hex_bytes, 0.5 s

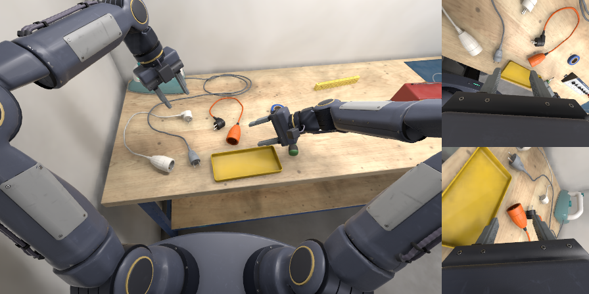R 124 527 428, -77 61 20, -44 -73 52, 66. L -129 387 452, 29 96 1, 74 -22 64, 56. Camera 628, 0 82 58, 100 0 0

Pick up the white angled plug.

7698E09D8B016E454D674B31996B1AB49927AD27EB
